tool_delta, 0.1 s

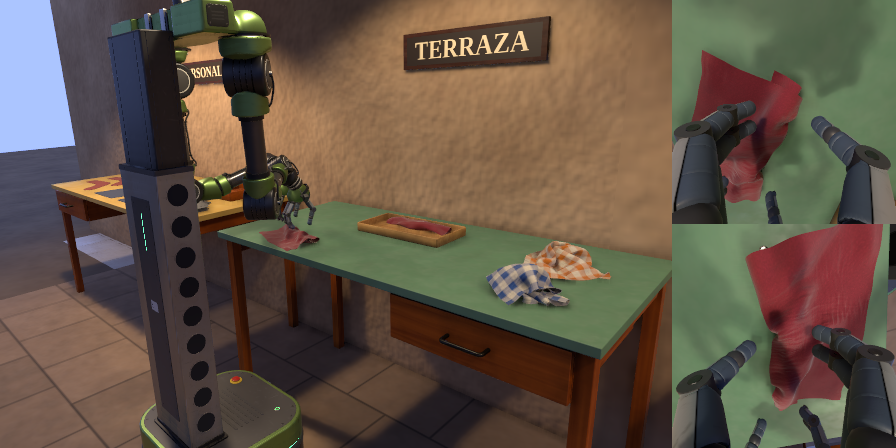R -157 494 1851, 0 100 0, -86 0 -51, 61, tips 0 -40 145, 12 38 146, -12 39 147. L -218 494 1982, -1 100 0, 72 0 69, 60, tips 0 39 146, 12 -38 147, -12 -38 146. Base. Camera 1355, -1 26 96, 100 4 0

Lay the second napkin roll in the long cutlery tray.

R501505514500500500499t500500500i500500500m500499501 L500498513500500500501t500500500i500500500m500500500 B500500500
